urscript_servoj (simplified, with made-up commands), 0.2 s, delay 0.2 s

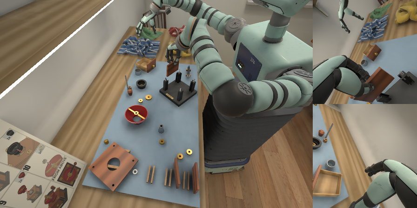R joints 75 83 -36 100 112 -91 49, 568 -323 202, 0 0 -100, 97 25 0, 81, tips 13 -10 103, 18 89 104, 3 90 105. L joints 107 45 -63 108 108 -84 63, 461 -47 186, -1 3 -100, -61 79 3, 3, tips 13 -30 104, 18 -46 105, 3 -45 105. Torso joints 180. Camera 598 555 594, -6 -65 -76, -100 9 0
right: servoj([1.3100, 1.4471, -0.6328, 1.7376, 1.9539, -1.5884, 0.8495])
right: rq_move(0)
right: set_thumb([0.013, -0.010, 0.103])
right: set_index([0.018, 0.089, 0.104])
right: set_middle([0.003, 0.090, 0.105])
left: servoj([1.8652, 0.7772, -1.1015, 1.8932, 1.8768, -1.4708, 1.1049])
left: rq_move(247)
left: set_thumb([0.013, -0.030, 0.104])
left: set_index([0.018, -0.046, 0.105])
left: set_middle([0.003, -0.045, 0.105])
set_torso([0.180])

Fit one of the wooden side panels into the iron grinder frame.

right: servoj([1.3095, 1.4480, -0.6321, 1.7386, 1.9545, -1.5874, 0.8495])
left: servoj([1.8209, 0.7290, -1.1230, 1.9071, 1.7906, -1.4285, 1.1101])
left: rq_move(255)
left: set_thumb([0.014, -0.046, 0.098])
left: set_index([0.017, -0.036, 0.101])
left: set_middle([0.003, -0.039, 0.103])
